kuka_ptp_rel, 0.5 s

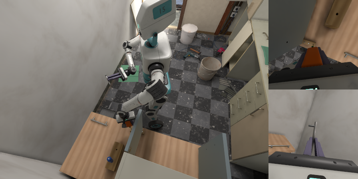R joints 51 23 -108 113 -61 -77 -86, 454 59 201, 87 45 18, 42 -89 18, 11. L joints -9 131 -30 120 -63 46 108, 274 479 133, -10 4 -99, 98 15 -9, 42. Torso joints 397. Base. Camera 188 861 1187, 3 -56 -83, -100 3 -6

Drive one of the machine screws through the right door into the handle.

R: PTP_REL {A1 -0.01, A2 0.06, A3 -0.03, A4 0.04, A5 -0.06, A6 -0.02, A7 0.05}
R: GRIP(0.1)
L: PTP_REL {A1 3.73, A2 1.77, A3 -0.55, A4 0.44, A5 2.63, A6 2.80, A7 -1.93}
L: GRIP(31.9)
